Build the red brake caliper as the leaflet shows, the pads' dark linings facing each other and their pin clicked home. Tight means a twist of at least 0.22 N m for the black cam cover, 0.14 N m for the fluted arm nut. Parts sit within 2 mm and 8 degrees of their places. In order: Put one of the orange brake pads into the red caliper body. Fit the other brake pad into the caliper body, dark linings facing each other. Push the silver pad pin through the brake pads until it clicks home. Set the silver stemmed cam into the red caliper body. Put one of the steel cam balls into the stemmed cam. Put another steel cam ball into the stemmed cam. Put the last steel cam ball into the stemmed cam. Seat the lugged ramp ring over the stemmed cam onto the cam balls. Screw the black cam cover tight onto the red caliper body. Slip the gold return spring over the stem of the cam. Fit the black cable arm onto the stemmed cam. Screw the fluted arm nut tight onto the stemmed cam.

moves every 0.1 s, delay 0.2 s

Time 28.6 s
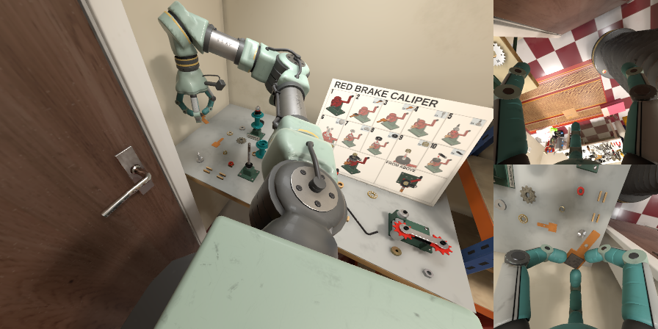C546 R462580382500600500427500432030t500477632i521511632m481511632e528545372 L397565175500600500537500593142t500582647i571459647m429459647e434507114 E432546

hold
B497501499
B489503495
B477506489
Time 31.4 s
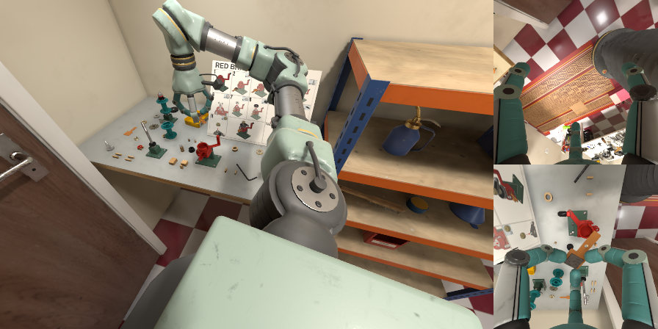C546 R461580378500600500427500432030t500477632i520511632m481510633e525545368 L396565172500600500537500593142t500582647i571459647m429459647e433509109 E432546

Rt500502499m506498496
hold
R501499498500505500500 L501501498
R502497496500520500500
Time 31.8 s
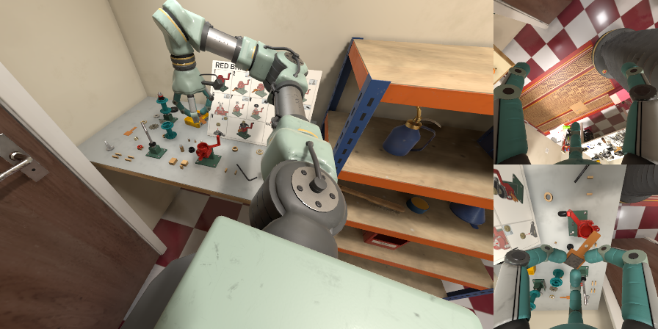C546 R461580378500600500427500432030t500476632i520511632m481510632e525545369 L396565171500600500537500593142t500582647i571459647m429459647e433510109 E432546

R504495493500537500500
R505495490500552500500
R506497488500560500500
R506500488500564500500
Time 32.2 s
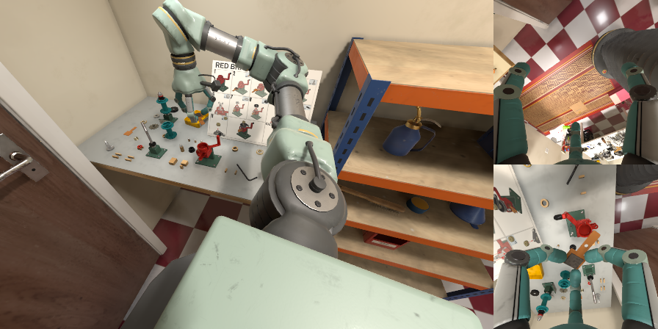C546 R461579377500600500410500457030t500476632i520511632m481510632e525545368 L396565172500600500537500593142t500582647i571459647m429459647e433510109 E432546

R506502488500565500500
R506504488500565500500
R505506489500563500500
R504509490500554500500
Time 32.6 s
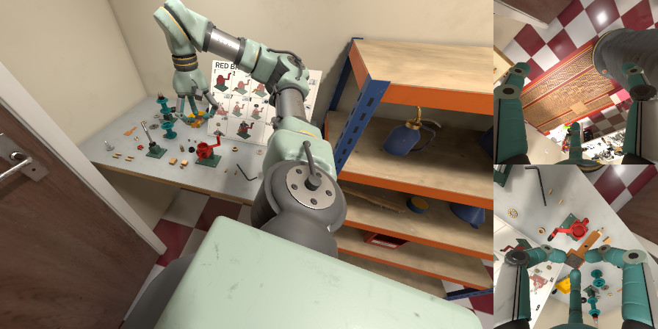C546 R463579374500600500403500524030t500476632i520511632m481510632e527547369 L396566172500600500537500593142t500582647i571459647m429459647e433510109 E432546

R503511493500542500500
R502508495500526500500
hold
hold
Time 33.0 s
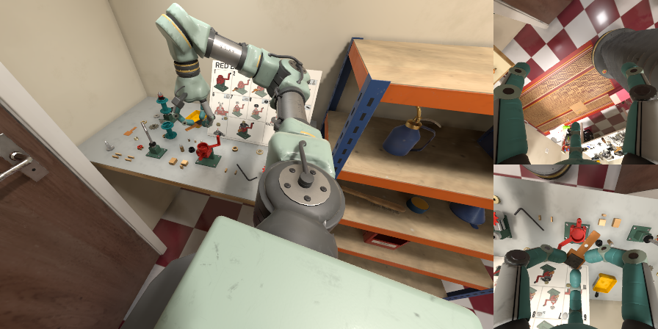C546 R464582372500600500425500566030t500476632i520511632m481510632e528549369 L396566172500600500537500593142t500582647i571459647m429459647e433510109 E432546

hold
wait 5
R500501498
hold
hold
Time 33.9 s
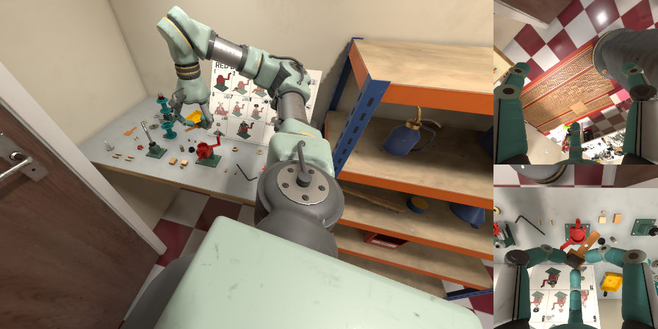C546 R464583372500600500430500572030t500476632i520511632m481510632e528550368 L396565172500600500537500593142t500582647i571459647m429459647e433510109 E432546

hold
R499509498
R498517498
R497526498
